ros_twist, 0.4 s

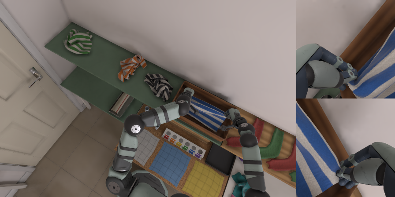R 666 -117 528, 15 7 -99, 91 38 16, 0, tips 14 44 103, 20 48 107, 4 34 102, -11 38 102. L 648 127 530, 15 1 -99, -99 -3 -15, 0, tips 17 -39 104, 18 -46 107, 3 -37 105, -10 -38 102. Base. Camera 130 147 1431, 39 17 -91, 52 -85 6

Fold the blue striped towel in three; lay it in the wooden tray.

right_twist: {linear: {x: 0.037, y: 0.001, z: -0.036}, angular: {x: -0.01, y: -0.01, z: -0.11}}
right_gripper: {position: 0.000}
right_thumb: {thumb_x: 0.000, thumb_y: 0.000, thumb_z: 0.000}
right_index: {index_x: 0.000, index_y: 0.000, index_z: 0.000}
right_middle: {middle_x: 0.000, middle_y: 0.000, middle_z: 0.000}
right_ring: {ring_x: 0.000, ring_y: 0.000, ring_z: 0.000}
left_twist: {linear: {x: 0.037, y: 0.001, z: -0.040}, angular: {x: -0.01, y: -0.01, z: 0.00}}
left_gripper: {position: 0.000}
left_thumb: {thumb_x: 0.000, thumb_y: 0.000, thumb_z: 0.000}
left_index: {index_x: 0.000, index_y: 0.000, index_z: 0.000}
left_middle: {middle_x: 0.000, middle_y: 0.000, middle_z: 0.000}
left_ring: {ring_x: 0.000, ring_y: 0.000, ring_z: 0.000}
cmd_vel: {linear: {x: 0.000, y: 0.000}, angular: {z: 0.000}}
